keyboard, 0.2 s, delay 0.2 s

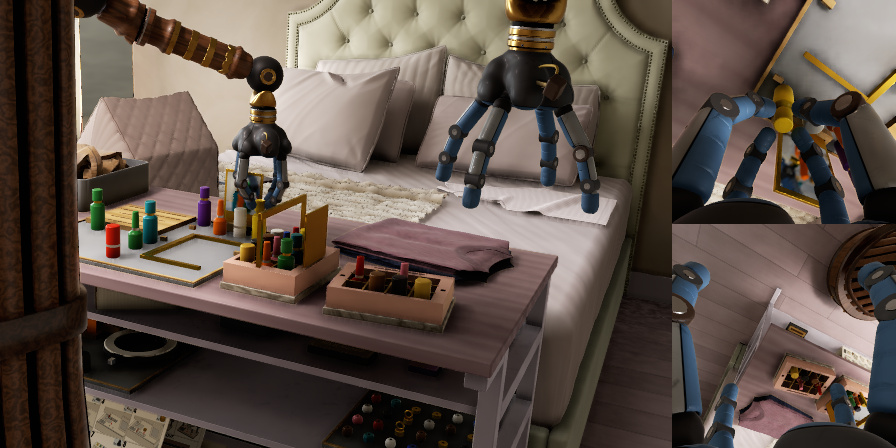R 255 227 1096, 0 100 0, -77 0 64, 195, tips 0 -110 179, 109 0 179, 0 109 179, -109 0 179. L -145 451 1826, 0 100 0, -58 0 -82, 34, tips 0 26 179, 26 0 179, 0 -27 179, -26 0 179. Base. Camera 553, 2 26 96, 100 -6 0

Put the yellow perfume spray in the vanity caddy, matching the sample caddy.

L> x14 thumb 0 -3 0 index -3 0 0 middle 0 3 0 ring 4 0 0
